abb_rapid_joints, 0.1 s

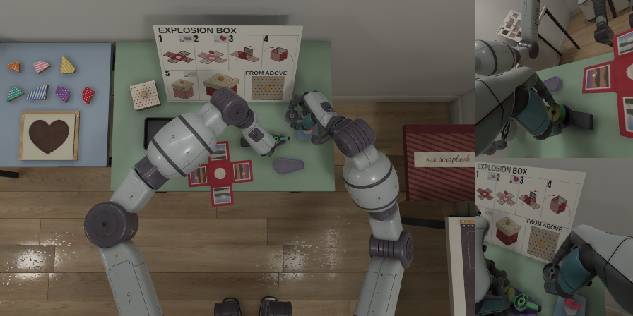R joints 87 30 -26 97 -127 83 -140, 869 -130 99, -3 46 -89, 100 7 0, 23, tips 21 28 153, 23 85 155, 9 56 79. L joints 124 26 -87 75 125 -78 -97, 800 -32 45, 18 -20 -96, 74 67 0, 22, tips 21 -30 153, 22 -88 155, 8 -56 79. Torso joints 270. Base. Camera 592 54 1317, 12 0 -99, -2 -100 0
T_ROB_R: MoveAbsJ [86.7,29.7,-25.8,97.4,-127.1,83.3,-140.4], vmax, fine, tool0;
T_ROB_R: g_MoveTo 22.5;
T_ROB_R: Set_thumb [21.2,27.7,153.5];
T_ROB_R: Set_index [22.5,85.4,155.1];
T_ROB_R: Set_middle [8.7,55.9,79.4];
T_ROB_L: MoveAbsJ [124.1,25.7,-87.1,75.4,124.8,-77.7,-97.4], vmax, fine, tool0;
T_ROB_L: g_MoveTo 21.5;
T_ROB_L: Set_thumb [21.1,-29.8,153.3];
T_ROB_L: Set_index [22.2,-87.6,154.7];
T_ROB_L: Set_middle [8.5,-55.9,78.7];
Set_torso [269.5];
Set_base [0.0,0.0,0.0];

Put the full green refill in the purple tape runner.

T_ROB_R: g_MoveTo 7.5;
T_ROB_R: Set_thumb [22.0,34.7,152.4];
T_ROB_R: Set_index [23.5,77.8,153.9];
T_ROB_R: Set_middle [8.7,55.9,79.5];
T_ROB_L: MoveAbsJ [123.8,25.7,-86.8,75.5,124.6,-77.5,-98.1], vmax, fine, tool0;
T_ROB_L: g_MoveTo 6.2;
T_ROB_L: Set_thumb [21.4,-36.7,152.2];
T_ROB_L: Set_index [23.2,-80.3,153.6];
T_ROB_L: Set_middle [8.5,-55.9,78.6];
Set_base [0.1,0.0,0.0];
